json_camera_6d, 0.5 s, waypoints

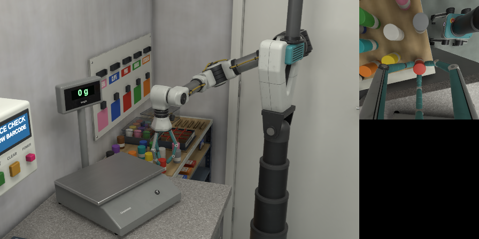R -75 175 1880, 0 94 35, 47 31 -83, 32, tips 0 -21 200, 20 12 200, -20 12 200. Base. Camera 878, 0 -94 -35
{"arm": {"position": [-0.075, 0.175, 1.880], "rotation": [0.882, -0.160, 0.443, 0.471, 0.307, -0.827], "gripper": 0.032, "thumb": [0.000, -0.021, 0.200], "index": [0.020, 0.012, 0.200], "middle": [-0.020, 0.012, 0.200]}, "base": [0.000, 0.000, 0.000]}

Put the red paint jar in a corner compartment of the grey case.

{"arm": {"position": [-0.074, 0.157, 1.874], "rotation": [0.882, -0.161, 0.443, 0.471, 0.307, -0.827], "gripper": 0.016, "thumb": [0.000, -0.012, 0.197], "index": [0.006, 0.004, 0.196], "middle": [-0.009, 0.005, 0.196]}, "base": [0.000, 0.000, 0.000]}
